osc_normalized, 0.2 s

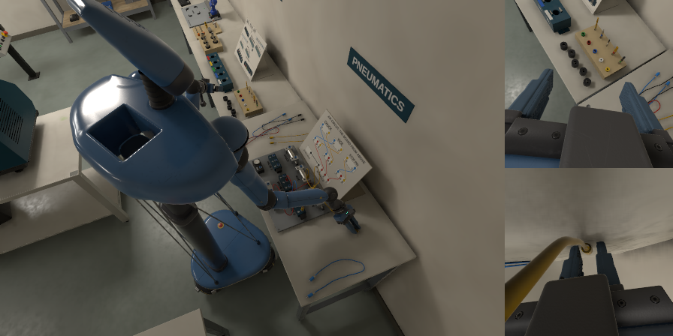R 374 -646 818, -6 -77 -64, 100 -8 0, 22. L 504 371 1137, 72 26 -64, 34 -94 0, 94. Base. Camera -265 -687 2134, 39 43 -82, 63 -77 -10

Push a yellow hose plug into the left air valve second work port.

[-0.002, -0.003, -0.001, -0.005, -0.001, 0.004, 0.99, 0.000, 0.000, 0.000, 0.000, 0.000, 0.000, -1.00, 0.000, 0.000, 0.000]
